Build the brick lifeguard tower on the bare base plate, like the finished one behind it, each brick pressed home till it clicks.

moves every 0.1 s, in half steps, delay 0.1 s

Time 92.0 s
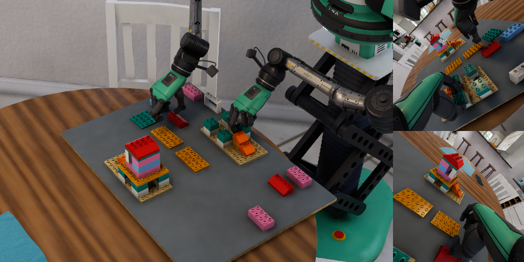C538 R481775610500600501422501438023t516521606i517573607m506544575r490540566l479539560e507702707 L533777606498600499581502559026t514474624i523434625m506433624r490457556l478458551e615728560

R496504493
Lt504469489i499515495
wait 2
Lt504467488m500514495
L503524500
R494502497
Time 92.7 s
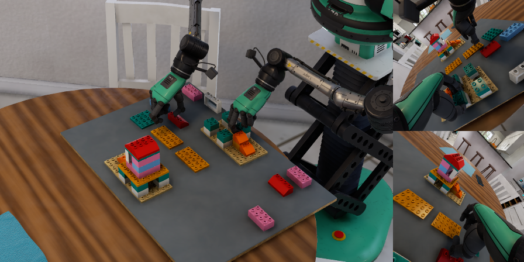C538 R481775610500600501422501438023t516521606i517573607m506544575r490540566l479539560e507702706 L533777606498600499581502559025t514474624i524434625m506434624r490457556l478458551e615728560

hold
hold
hold
R497514491500498500500 L501512499t502478493i499510497m499509497
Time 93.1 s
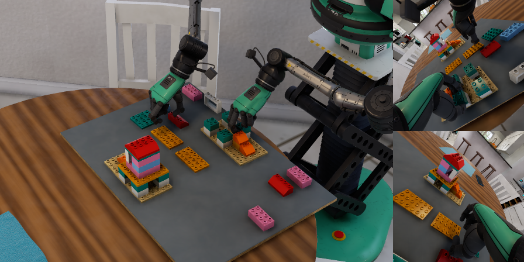C538 R480775609500600501422501438023t516521606i517573607m506544575r490540566l479539560e507702706 L533777606498600499581502559025t515474624i524434625m506434624r490457556l478458551e615728560

R496526484 L500502500500500500500t500495499i500503500m500502500
R496534479 L500502500t500501500i500499500m500499500
R498528480 L500500500t500501500
R500518489 L500498500t500501500i500498500m500498500
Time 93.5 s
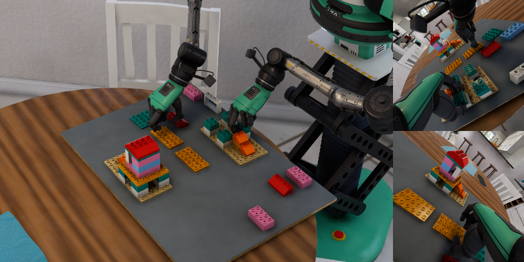C538 R480781606500600501422501437023t516521606i517573607m506544575r490540566l479539560e508705702 L533777606498600499581502559030t515477624i524433625m506432624r490457556l478458551e615728560

L500492500t500501500i500498500m500498500
L500476500t500505500i500495500m500495500r500501502l500501501
L504456496i500495500r500504504l501503503
L520436472t500503500i500496500m500497501r500501505l501501504e517466472
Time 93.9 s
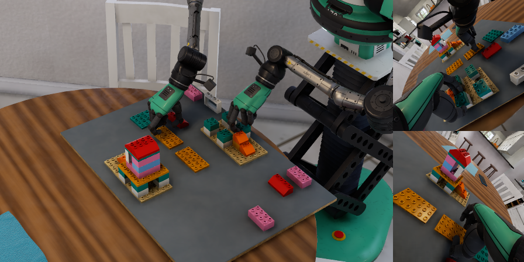C538 R480782605500600501422501437023t516521606i517573607m506544575r490540566l479539560e508705701 L533773605498600499580502559038t514481624i524428625m506427624r490458558l478460552e615727559

L541426441r500501503l501501503
L562442409500500497500t500499500m500499501r500499504l501501505
L575472391
L577500390r500499503l500500504
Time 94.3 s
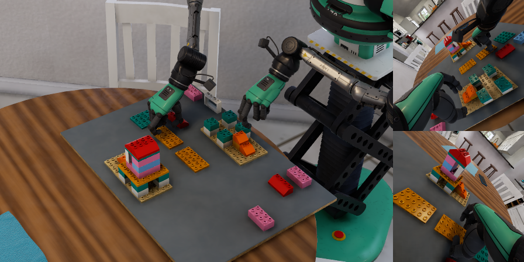C538 R480782605500600501422501437023t516521606i517573607m506544575r490540566l479539560e508705701 L545761589499600499581501559040t515481624i524426625m506426625r490459563l479461558e631718549

R500500500 L570516399501500499500r500500502e623456475
L549522427
L530522457r500501501
L512514483r500501501
